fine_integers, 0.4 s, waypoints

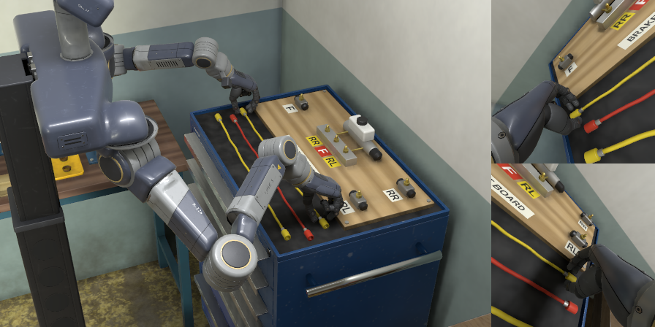R 520 -231 26, 0 -12 -99, 100 1 0, 21, tips 15 29 125, 24 65 125, 6 65 126, -10 40 66, -21 39 59. L 519 300 25, 0 12 -99, -100 1 0, 21, tips 15 -29 125, 24 -65 125, 6 -64 125, -10 -40 66, -22 -39 59. Base. Camera -105 -1406 1124, 28 76 -58, 94 -35 -1
52016,-23107,2638,21494,21720,-1279,2103,1488,2879,12458,2383,6476,12517,640,6487,12553,-968,4031,6625,-2125,3933,5942,51919,30038,2536,-21523,21725,1263,2074,1496,-2884,12458,2360,-6491,12523,600,-6426,12550,-973,-3989,6606,-2168,-3898,5930,0,0,0

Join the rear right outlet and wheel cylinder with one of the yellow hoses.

52007,-23071,1081,21499,21703,-1282,2097,1452,2921,12429,2343,6477,12591,643,6505,12560,-977,4052,6633,-2061,3948,6002,51862,30058,1053,-21526,21704,1258,2070,1459,-2920,12429,2332,-6475,12582,598,-6444,12557,-979,-4008,6604,-2137,-3875,5997,0,-4,0
